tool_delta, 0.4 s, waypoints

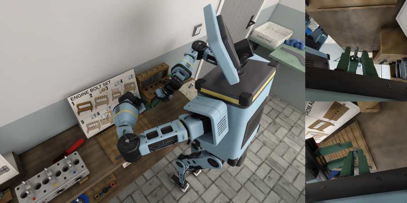R 66 872 714, -55 82 -16, 74 57 36, 11. L 38 885 703, 63 70 33, -39 -8 92, 26. Base. Camera 1002, 5 76 65, 100 -7 0

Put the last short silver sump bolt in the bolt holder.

R537501486481495491489 L517481489494504507500 B500500500
